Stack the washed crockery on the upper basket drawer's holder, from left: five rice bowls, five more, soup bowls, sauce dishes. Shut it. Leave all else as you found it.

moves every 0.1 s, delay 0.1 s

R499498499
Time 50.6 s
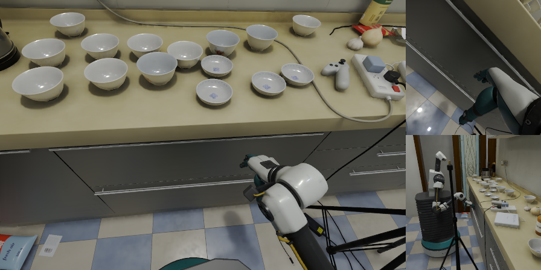C552 R549644317500600500473500596096t515488623i521606624m504606625r487607622l472604602e586625226 E484541

E507501
E525504
E551509
E582514
E610519
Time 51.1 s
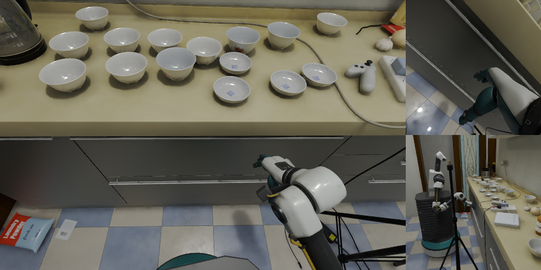C554 R559644311500600500485500599096t515488623i521606624m504606625r487607622l472604602e585625216 E491542

E635523
R499499500 E653526
E666528
E670529
E667528
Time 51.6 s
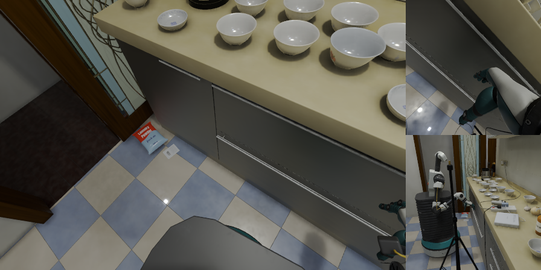C559 R601643246500600500562500578096t515488623i521606624m504606625r487607622l472604602e549624162 E539550

E657527
E640524
E616520
E587515
E555509
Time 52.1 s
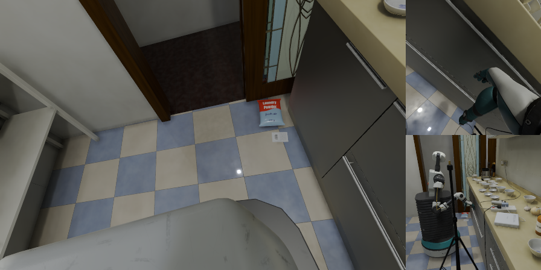C557 R587644183500600500598500521096t515488623i521606624m504606625r487607622l472604602e494625151 E578557

hold
hold
hold
hold
hold
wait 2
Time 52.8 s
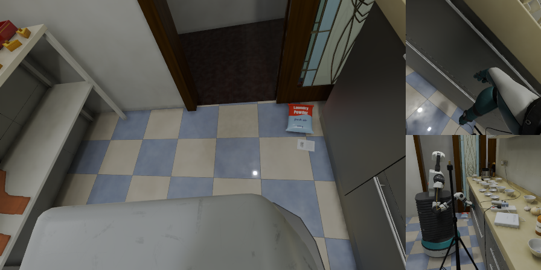C557 R579644172500600500600500507096t515488623i521606624m504606625r487607622l472604602e483625154 E586558

E488494
E461481
E427463
E396448
E381441
E385442
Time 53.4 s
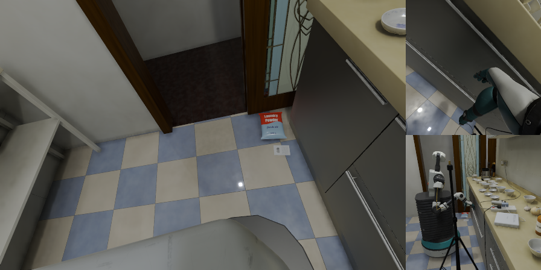C553 R592645190500600500595500531096t515488623i521606624m504606625r487607622l472604602e502626149 E572551

E408454
E443471
hold
hold
hold
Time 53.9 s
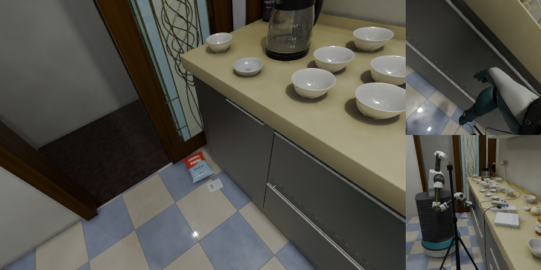C546 R601647231500600500572500569096t515488623i521606624m504606625r487607622l472604602e539628155 E547538

hold
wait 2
E498500
E484500
E459500
E427499
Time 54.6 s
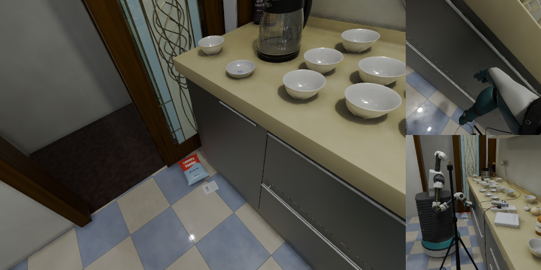C546 R601647235500600500569500572096t515488623i521606624m504606625r487607622l472604602e542628156 E544538

E396499
E370498
E350498
E341498
E339498
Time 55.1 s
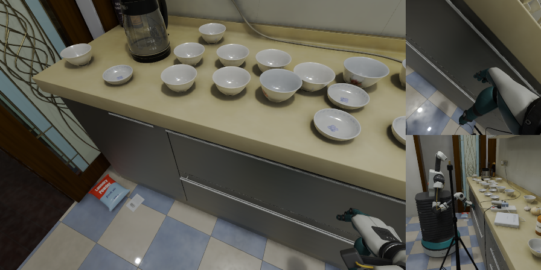C549 R576645295500600500508500600096t515488623i521606624m504606625r487607622l472604602e580626197 E505537

E349498
E367499
E393499
E426499
hold
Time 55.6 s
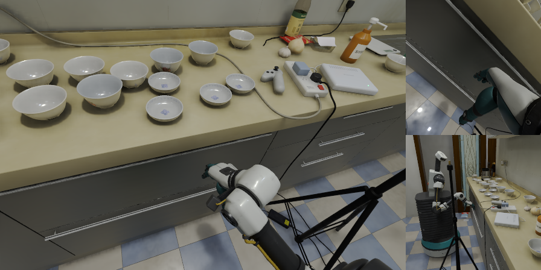C547 R523646326500600500447500585096t515488623i521606624m504606625r487607622l472604602e584627248 E468537

hold
hold
hold
hold
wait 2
R511503498500504496500t500509501i500491501m500491500r500491500l500493504
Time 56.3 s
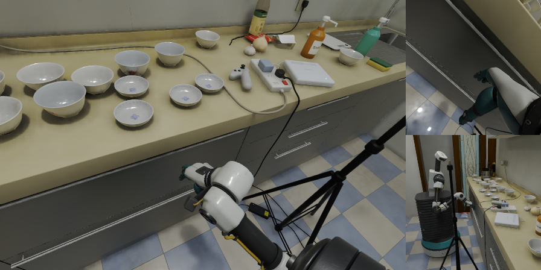C546 R514646327500600500440500580096t515488623i521606624m504606625r487607622l472604602e582627256 E462537

R523508497500509492500t500512501i500488501m500488500r500488500l500491505
R530509498502512489500t500513501i500486501m500488500r500488500l501491504
R533507499504513487500t500512500i500489500m500488500r500488500l501490504
R532502500506512486500t500512500i500489500m500488500r500488500l500492503
R531497501507512487500t500512500i500490500m500488500r500488500l500483502
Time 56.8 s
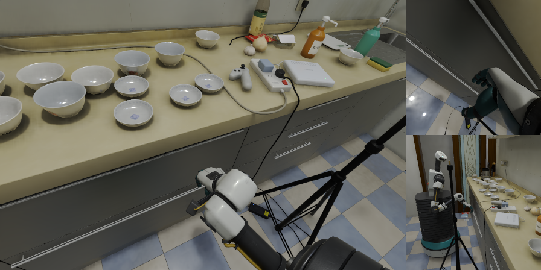C546 R528650327516599501455506589069t515505624i521588626m504590625r488590622l473592608e584626251 E462537

R528490504509512487500t500512500i500489500m500488500r500488500l500488500
R525485507510511487500t500511500i500489500m500488500r500489500l500491499
R521480510511510488500t500503500i500498500m500499500r500495500
R519475512512510489500t501516497i500491498m500496499r500496500l500497500
R515469515513510490500t500501500i500497500m500499500l500498500
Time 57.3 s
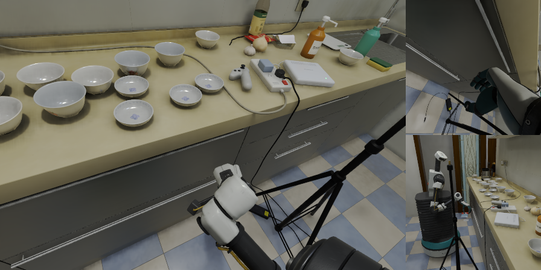C546 R542643331538592512474498597041t515519624i521575626m504576625r488575622l472577609e580628246 E462537

R511464518514510491500t501514497i500490498m500493499
R506459521515510493500t499495501i500502500m500498500
R503455523515509496500i500503500
R499453524515507498500i500505501
R497452525515506500500
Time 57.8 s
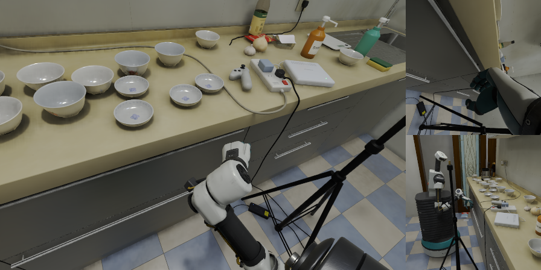C546 R547623342551582527490475596033t515523624i521571625m504572625r488573622l472575609e571632256 E462537

R494453526514504502500
R492453526513502503500
R490455526512500505500
R488455527512499506500
R487456528512497507500
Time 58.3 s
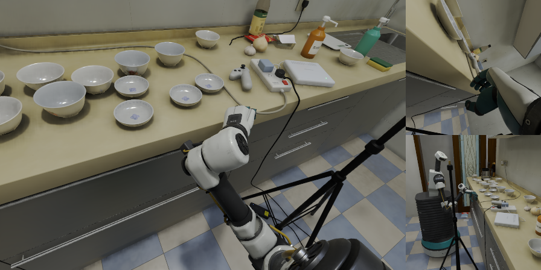C546 R543597359547576544497451587035t514521624i521573625m504572625r488573622l472575609e561629281 E462537

R486458529511496508500
R484460530509493509500
R481463531508491511500
R478469531506489512500
R476477531504488513500
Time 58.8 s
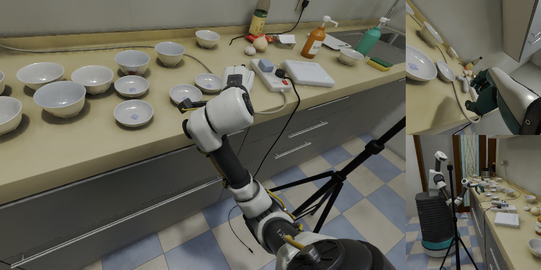C546 R535580374530575559497439579035t514521624i521572625m504572625r488573622l472575609e560622296 E462537

R475489529501487513500
R476499525499488513500
R480507519497490512500
R484512514497492509500
R490510508498495506500
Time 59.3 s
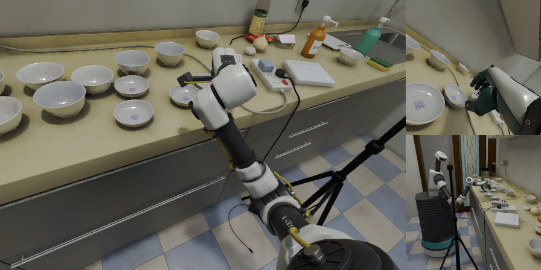C546 R522578388501579561495439579035t514521624i521573625m504572625r488573622l472575609e563614304 E462537

R495504503
R498499500500499501500
hold
R500499498
hold
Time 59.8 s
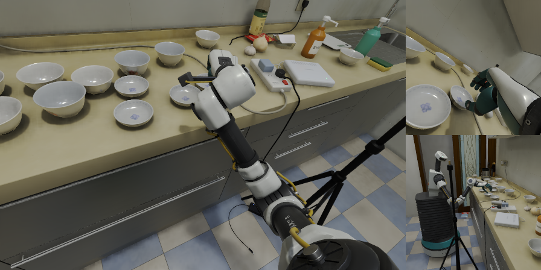C546 R520580390496580560495440580035t514521624i521572625m504572625r488573622l472575609e565614304 E462537

R500500499t501505500i500496500m500496500r500495500l500495500
R499507500
R499516502t500505500i500496500m500496500r500495500l500495500
R499522503t500504500i500496500m500496500r500495500l500495500
R499522503t500504500i500496500m500496500r500495500l500495500
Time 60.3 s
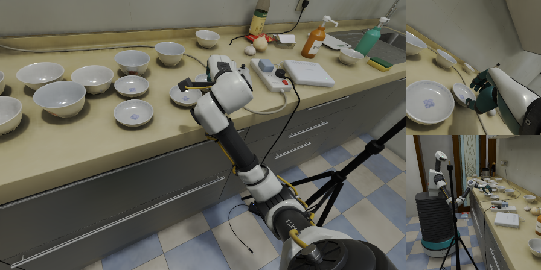C546 R520587391496580560494440580025t515527624i521568625m504567625r488567622l472569609e567616301 E462537

R499519502t500504500i500496500m500496500r500495500l500495500
R499516502t500504500i500496500m500496500r500495500l500495500
R499512501t500504500i500496500m500496500r500495500l500495500
R499509500t500504500i500495500m500496500r500494500l500495500
Rt500504500i500495500m500496500r500494500l501495500
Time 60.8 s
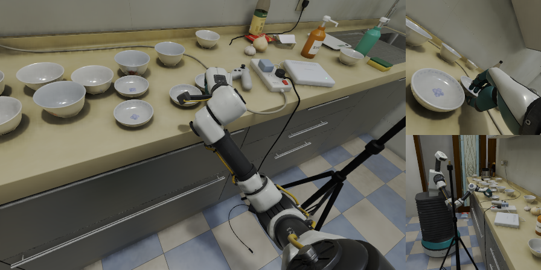C546 R520595392496580560495440580013t515533624i521561625m504561625r487559622l472561609e567619296 E462537

R500500499t500504500i500495500m500496500r500499500l501495500
Rt500504500i500495500m500496500l500495500
Rt500504500i500495500m500496500l500495500
Rt500504500i500500499m500495500l500497500
Rt500505500i500501500m500495500
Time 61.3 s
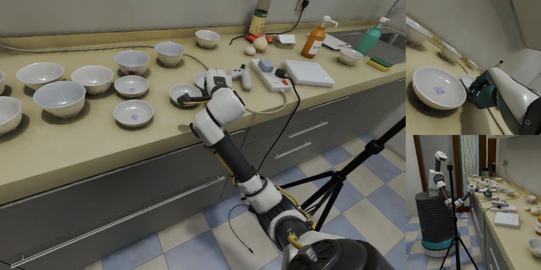C546 R520596392496580560494440580002t515538624i521556626m504555625r487558622l472554609e568619296 E462537

Rt500501499i500498499m500501500r500499499l500498500
Rt501514494i499488497m500498498r500497499
Rt503528486i499480492m501493495r500496498
R500497499t505537479i498477489m501490494r501495498
R500493499r501495498
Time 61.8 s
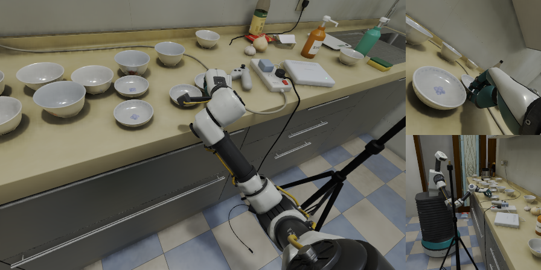C546 R520596392496580560495440580000t517540624i525554626m504553624r487557622l472551609e568619296 E462537

R499487499m500492496
R499479498
R498474498501499500500i497477488
R492471498500496500500
R483472497499493500500
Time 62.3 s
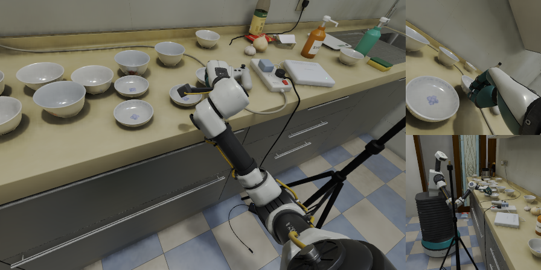C546 R519586392495580560493440580000t517542623i521555626m504553624r488556621l472551609e565616301 E462537

R473476496499490500500t503534481i498476488
R466481495500487501500
R463487494501485501500
R462492493501485501500
R461498492502485501500
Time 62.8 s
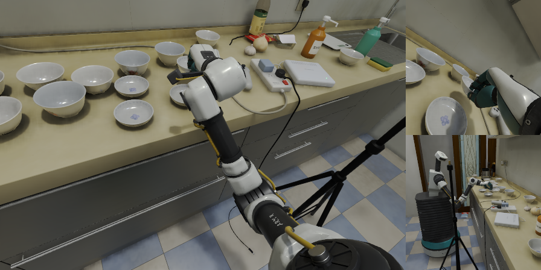C546 R503579390482580557477440577000t517542623i521556626m504553624r488556621l472551609e552616305 E462537

R464502492503486501500
R477502494
R492499497501497500500
hold
hold
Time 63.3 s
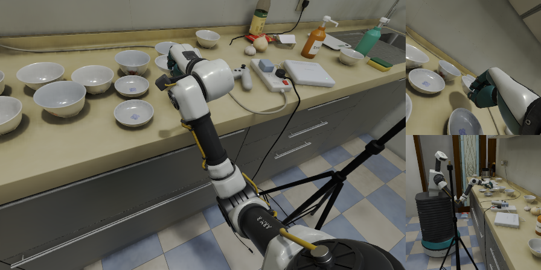C546 R491579388473579556466438571000t517542623i521556626m504553624r488556621l472551609e542618303 E462537

R500498498
Rt502533481i498475487
R499497498
R499496497
hold
hold
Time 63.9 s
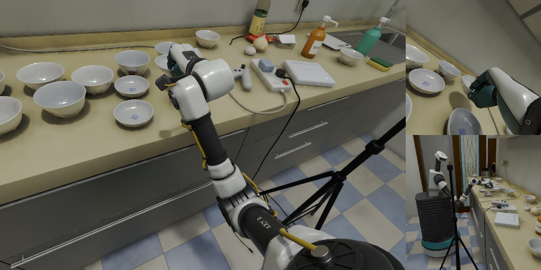C546 R491579388473579555466438571000t517542623i521556626m504553624r488556621l472551609e542618303 E462537

hold
R500496498
R500490498e503493500
R500481498501500501500e503484498
R500472497e501476497
R500470497e499473497
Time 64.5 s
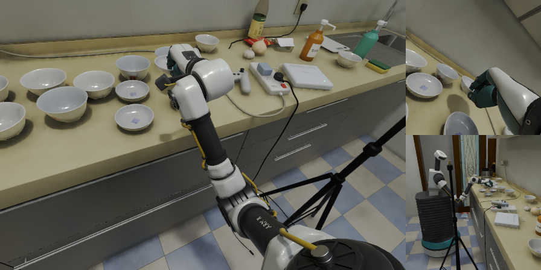C545 R489578390472578556466437570000t517542623i521556626m504553624r488556621l472551609e540618305 E462537

R500473498e499473497
R500477499e501475496
R500479499t501533482i498474487e501476495
R499478499e501476495
R499478499e501476495
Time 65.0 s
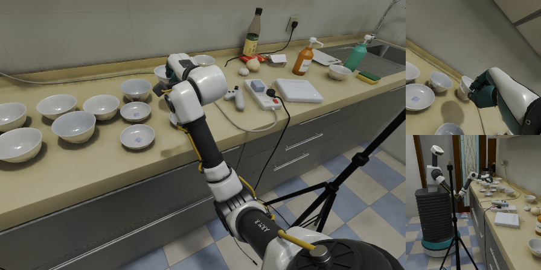C543 R484579395472578556466438570000t516542623i521556626m504553624r488556621l472551609e534618309 E462537

R499479499e501476495
R499482499e502477494
R499488499e503482493
R499497499500500499500
hold
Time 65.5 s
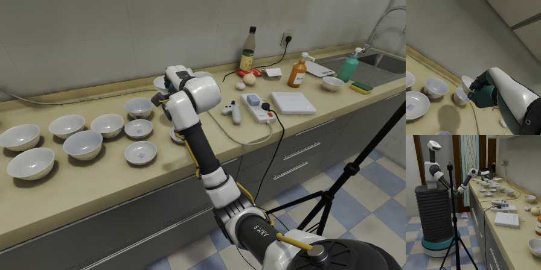C541 R481584399472578556466438570000t516542623i521555626m504553624r488556621l472551609e530620310 E462537

hold
hold
hold
R498501494502494499500
R495506491503488498500
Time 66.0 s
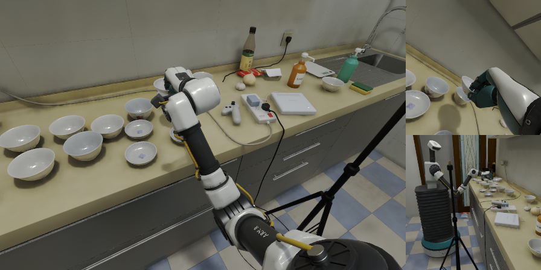C541 R480584399472579555465438570000t516542623i521556626m504553624r488556621l472551609e530620310 E462537

R493510487504483497500
R492511484505481497500
R491511481505481498500
R491511478505481499500
R491511475504481499500
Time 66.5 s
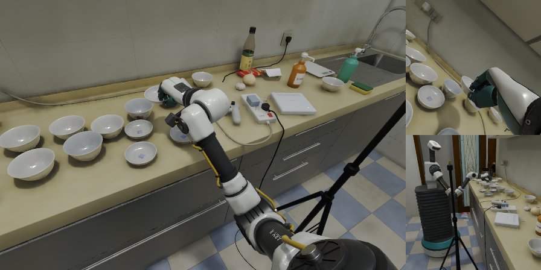C541 R476591392460576551443436551000t516542623i521555626m504553624r488556621l472551609e544622308 E462537

R491511472503480500500
R491511469503480501500
R492512467503480502500
R493512464502480502500
R494513462501481503500
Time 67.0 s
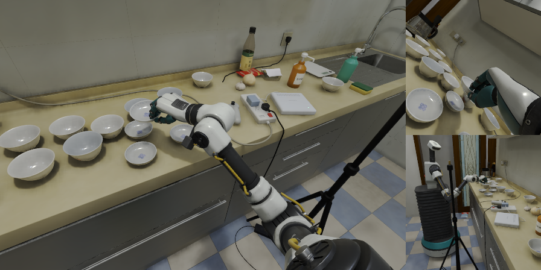C541 R471598377444573539430433524000t516542623i521555626m504553624r488556621l472551609e561620305 E462537

R496514466500485504500t500532482i498473486m500493497
R497514472500488504500
R498509483500492502500
R499504491
hold
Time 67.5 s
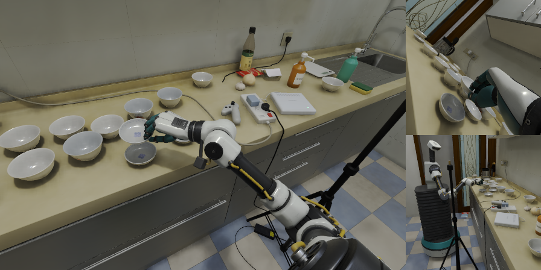C541 R469605363433570526429430509000t515542623i521555626m503553624r488556621l472551609e574617301 E462537

hold
hold
hold
R498512498497500498500
R498525497494500496500
R498529497493500495500
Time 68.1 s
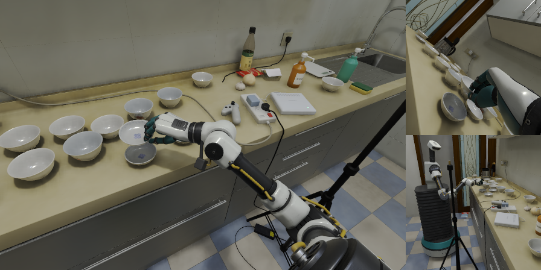C541 R469607363434571524429431510000t515542623i521555626m503553624r488556621l472551609e574618301 E462537

R498524498495500496500
R498519498496500497500
R499513498497499497500
hold
R500500499
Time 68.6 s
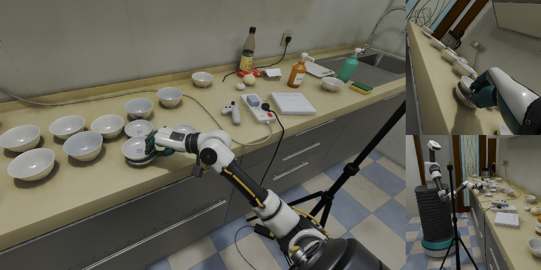C541 R468620362439578517424437516000t515542623i521555626m503553624r488556621l472551609e569623297 E462537

hold
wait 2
R499498498t500525488i499479490m501494497r500497499
Rt500509497i500493497m500498499r500499500
Rt500499500i501501500m500501500r500501500l500501500
Rt500497500i501503500m500503500r500504500l500504500
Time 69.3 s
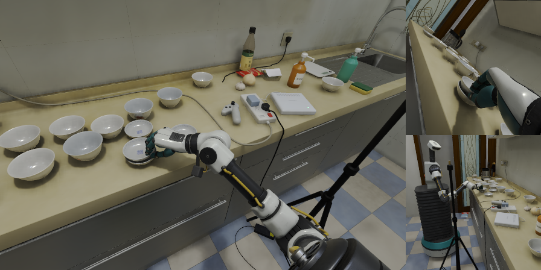C541 R468621362440578516423438516000t515541624i520556626m503553625r488556621l472551609e569623297 E462537

Rt500495500i500504500m500505500r500505500l500506500
Rt499482500i500514499m500515500r500516500l500519500
Rt499478500i500516499m500514500r500513500l500516500
Rt499477500i500511500m501512501l499514500
Rt500490500r500503500l500508500
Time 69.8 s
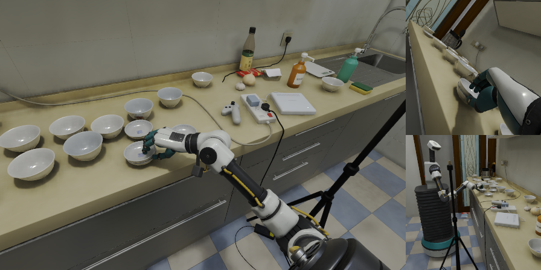C541 R468620362440578517424437516026t515527624i521569625m503566625r488570621l472567610e569623297 E462537

Rt500501500
Rt500505501i500499500m500501500
hold
R500497499
R503494498t500501500
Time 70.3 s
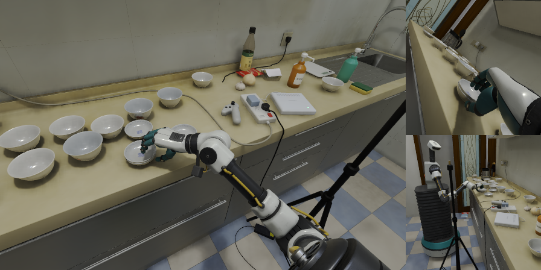C541 R468621362440578517424437516037t515520624i521573626m504572625r488573621l472575610e569623297 E462537

R506490497
R509485496
R510479496500501500500
R508469496
R507463499500500499500
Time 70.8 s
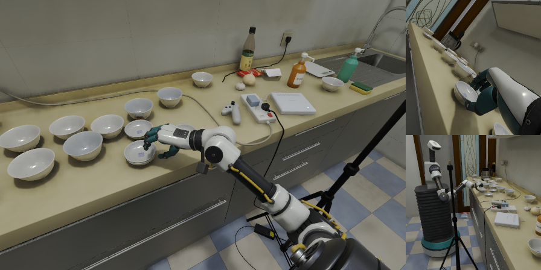C541 R472614361440578517424438516036t515521624i521573626m504572625r488573621l472575610e578615301 E462537

R511476512499499496500
R518496526497498492500
R526511535496497490500
R532516538496496490500
R538514537496494493500
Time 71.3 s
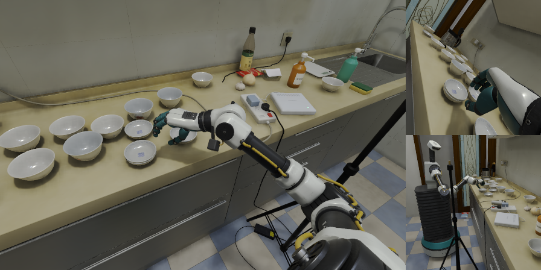C541 R480608370447584513418446516036t515521624i521573626m504572625r488573621l472575610e582603310 E462537

R542508534496493497500
R546500531498492502500
R545493528499492506500
R536490522502493509500
R525492515503495510500
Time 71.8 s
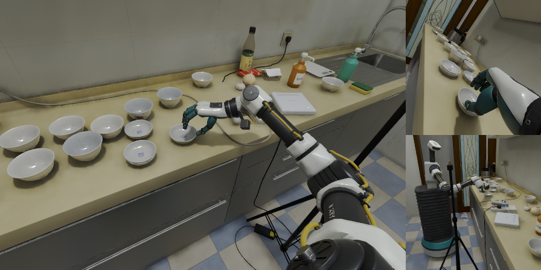C541 R504612389447585501416447507036t515521624i521573626m504572625r488573621l472575610e583591317 E462537

R513496507502497506500
R505497503501499503500
hold
hold
R500498498
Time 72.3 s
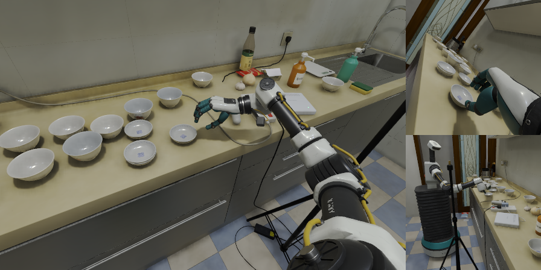C541 R509610392439580502421439503036t515521624i521573626m504572625r488573621l472575610e582590318 E462537

hold
R500500498t500505500i500494500m500495500r500495500l501496500
R497508498
R493517499t500505500i500493500m500495500r500495500l500496500
R491521499t500505500i500493500m500495500r500495500l500496500
R492521499t500504500i500494500m500495500r500495500l500495500
R493519498t500504500i500493500m500495500r500495500l500495500
